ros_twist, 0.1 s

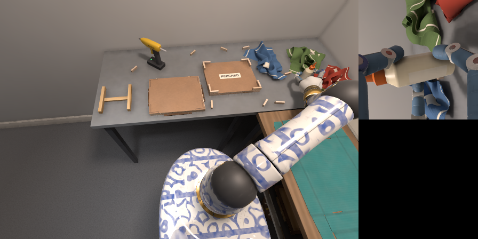R 556 -575 76, 84 -47 -26, 2 51 -86, 46, tips 0 -29 146, 26 14 146, -28 16 147. Base. Head -6 60. Camera 6 144 703, 49 -5 -87, -10 -100 0

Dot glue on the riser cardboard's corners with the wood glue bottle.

twist: {linear: {x: 0.099, y: 0.168, z: 0.083}, angular: {x: -1.00, y: 0.29, z: 0.75}}
gripper: {position: 0.031}
thumb: {thumb_x: 0.000, thumb_y: 0.000, thumb_z: 0.000}
index: {index_x: 0.000, index_y: 0.000, index_z: 0.000}
middle: {middle_x: 0.000, middle_y: 0.000, middle_z: 0.000}
cmd_vel: {linear: {x: 0.000, y: 0.000}, angular: {z: 0.00}}
head: {pan: 0.00, tilt: 0.00}
